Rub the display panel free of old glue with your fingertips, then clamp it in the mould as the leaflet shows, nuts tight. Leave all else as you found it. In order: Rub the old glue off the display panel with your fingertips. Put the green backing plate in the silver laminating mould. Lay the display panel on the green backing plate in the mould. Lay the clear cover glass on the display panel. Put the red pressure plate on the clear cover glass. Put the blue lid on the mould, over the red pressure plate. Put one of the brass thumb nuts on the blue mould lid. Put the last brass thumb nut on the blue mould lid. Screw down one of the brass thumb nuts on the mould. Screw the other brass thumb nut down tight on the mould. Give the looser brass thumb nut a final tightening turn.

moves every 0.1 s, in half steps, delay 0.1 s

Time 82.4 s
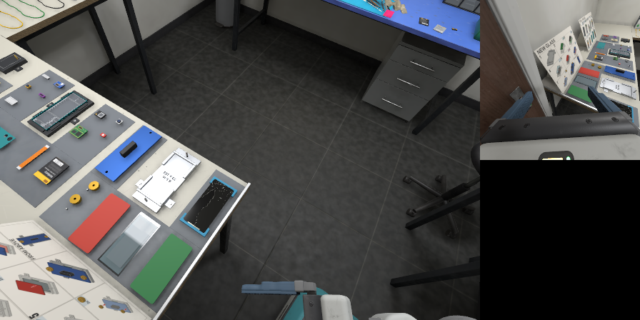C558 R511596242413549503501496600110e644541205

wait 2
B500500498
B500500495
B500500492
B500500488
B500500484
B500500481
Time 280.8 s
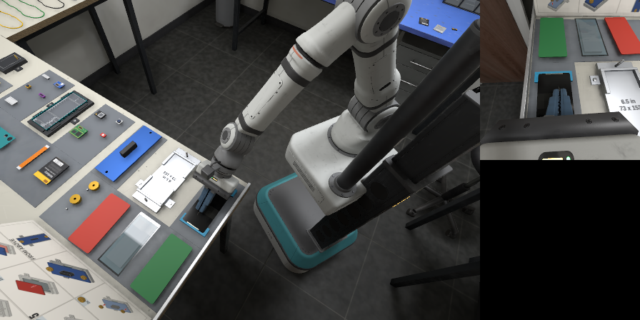C558 R484670313460575448414491551002e562554367

R499508496
R517508485
R528508477
R533508475
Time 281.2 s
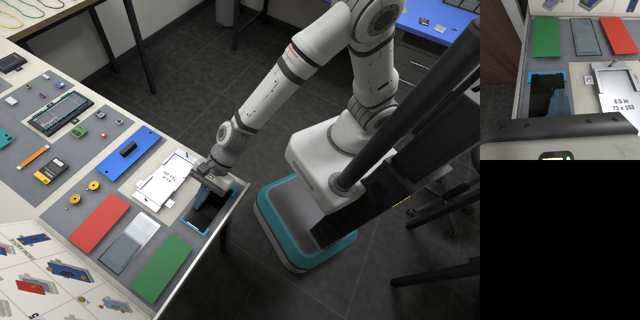C558 R483670314459575448415490552000e561554367

R538508474
R537508476
R535508475
R537508476
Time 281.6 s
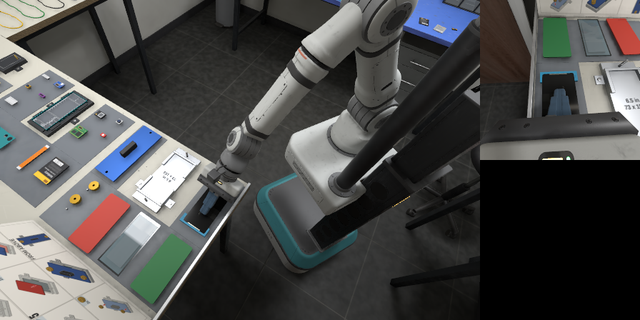C558 R488670310458575449416488552000e565553365

R536508478
R526508483
hold
hold
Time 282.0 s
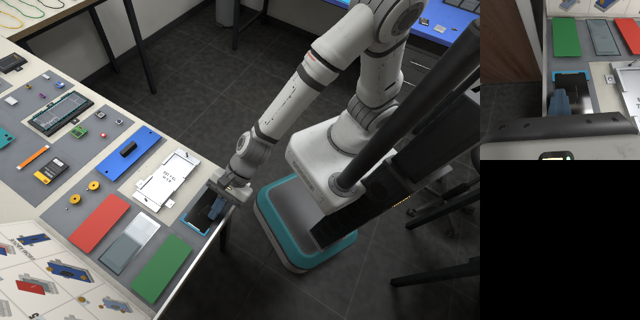C558 R494670307458575449415488552000e568552363

hold
R488508505
R472508514
R457508522
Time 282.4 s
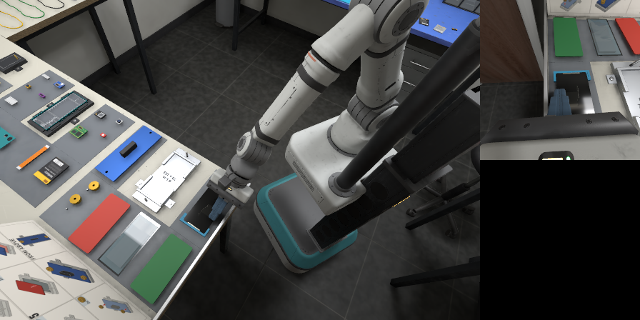C558 R494670306459575448415489552000e567552363

R452508525
R449508528
R450508526
R450508526
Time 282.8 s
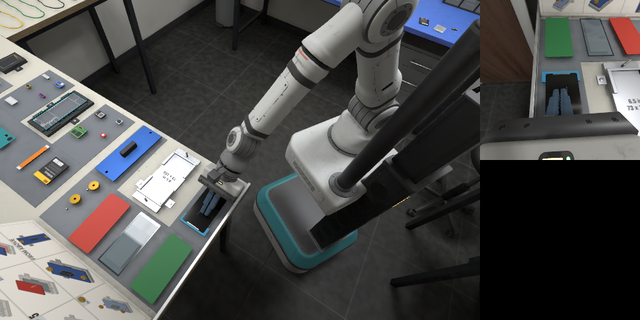C558 R488670310460575448415490551003e564553365

R453508523
R474508510
R499508496
R517508485
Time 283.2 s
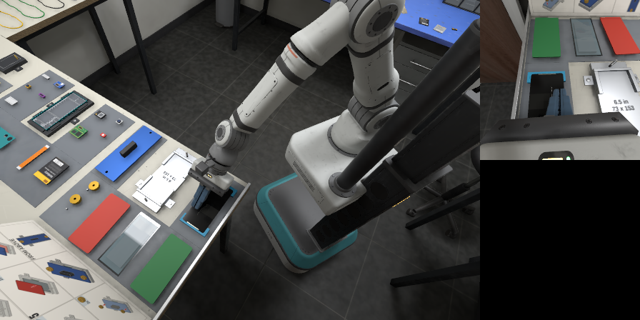C558 R482670314460575447415491551002e560555367

R528508477
R536508474
R540508473
R540510473
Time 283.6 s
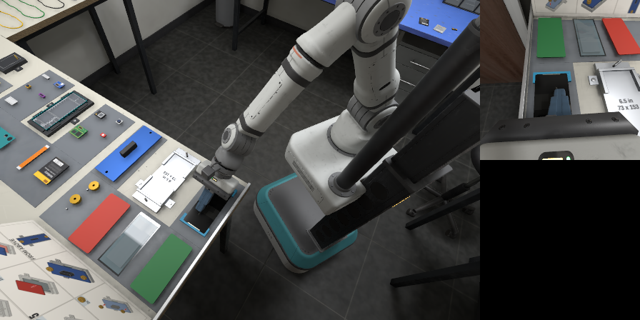C558 R485670312458575449416489552000e563553366

R540510473
R542510473
R542510473
R519510487
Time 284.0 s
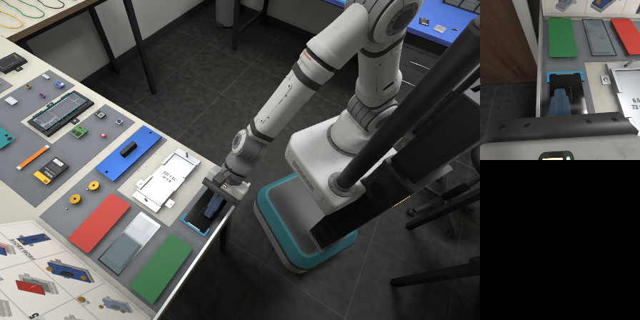C558 R492670308458575449416488552000e567552364

R493510502
R474508515
R462508520
R459508523
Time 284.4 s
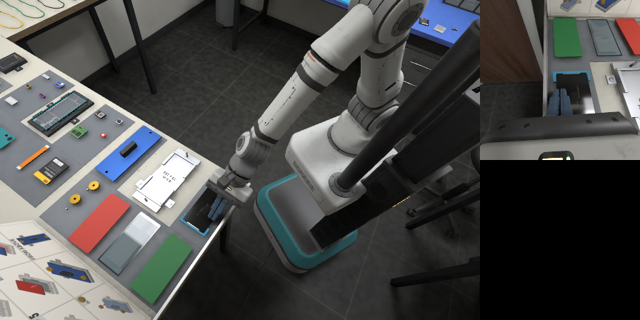C558 R493670307459575448415489552001e567552364

R454508525
R454508525
R452508525
R453508523
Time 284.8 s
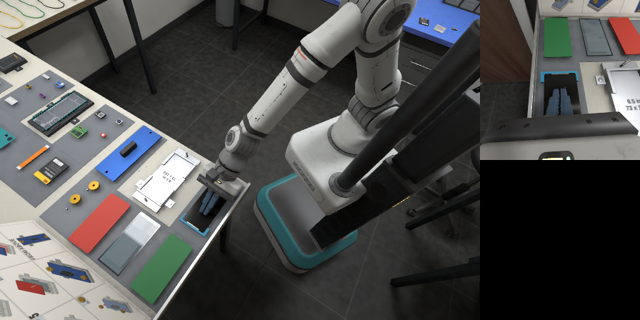C558 R487670311460575448415490551002e563553366

R457508522
R479508508
R505508491
R523508482
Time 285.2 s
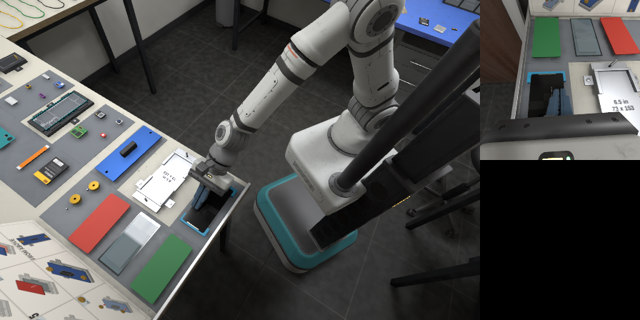C558 R482670314460575448415490551001e560555367

R533508475
R538508472
R540510473
R540510473
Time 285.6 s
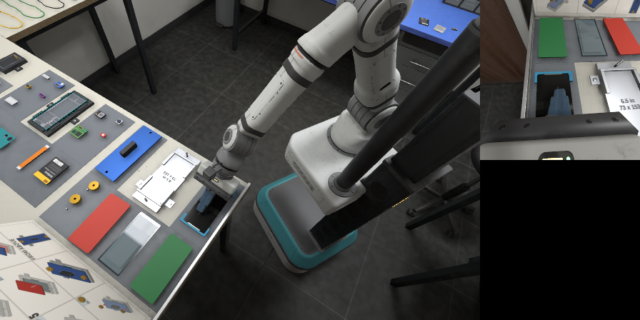C558 R486670311458575449416489552000e564553365

R539510475
R540510473
R533510477
R511510491
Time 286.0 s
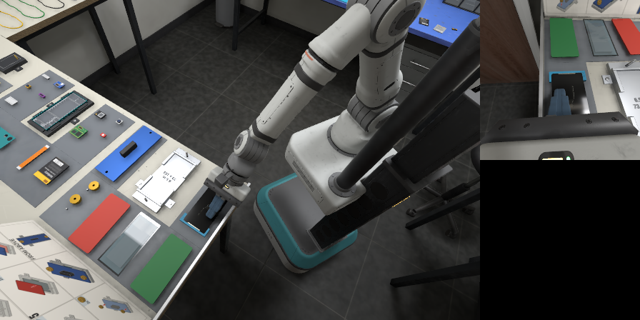C558 R493670307458575449416488552000e567552363

R485510508
R469508518
R462508521
R457508524
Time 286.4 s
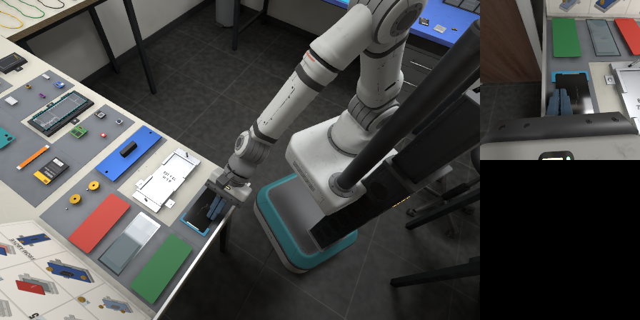C558 R493670307459575448415489551003e566552364

R454508525
R452508525
R455508522
R456508520
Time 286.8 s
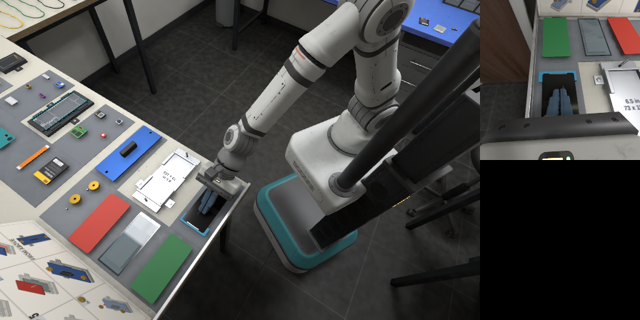C558 R486670312460575447414491551002e563554366

R463508518
R482508505
R502508494
R515508486
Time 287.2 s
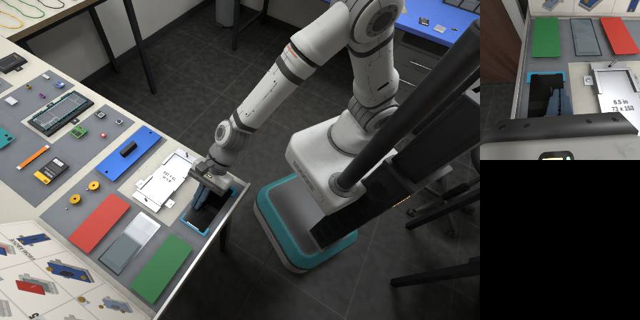C558 R482670314460575448415490551001e560555367

R528508479
R535508475
R538508474
R538510474
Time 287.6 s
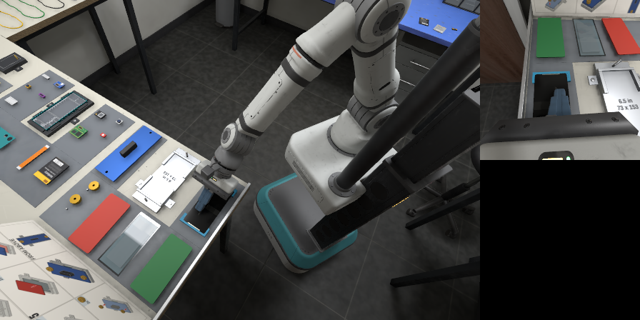C558 R485670312458575449415489552000e563554366

R538510474
R538510474
R539510475
R527510481
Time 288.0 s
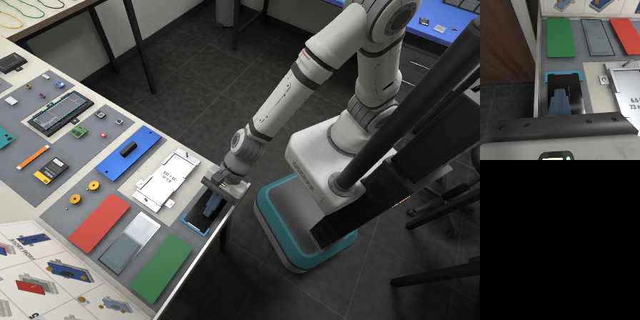C558 R491670308458575449416488552000e566552364

hold
hold
hold
R492508504
